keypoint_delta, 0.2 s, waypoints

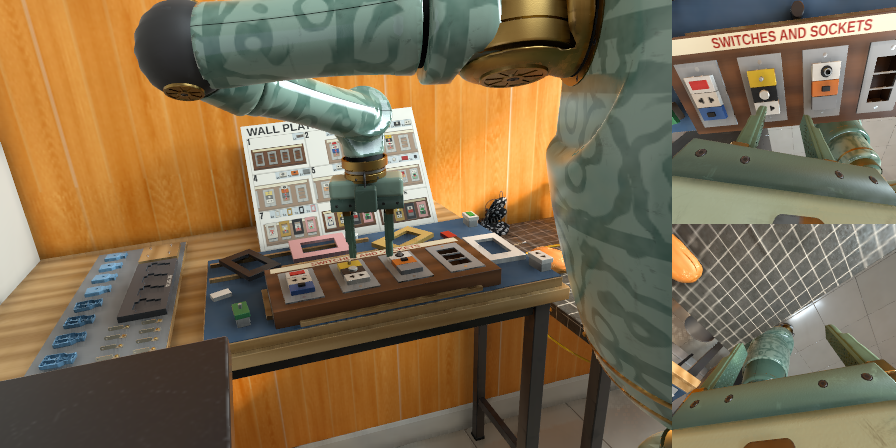R 693 294 825, 0 100 0, 99 0 -12, 110. L 31 302 695, 1 100 0, 100 -1 -10, 48. Base. Camera 408, -3 34 94, 100 8 0

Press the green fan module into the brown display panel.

R500500500 L452500489494501480502500516 B500500500
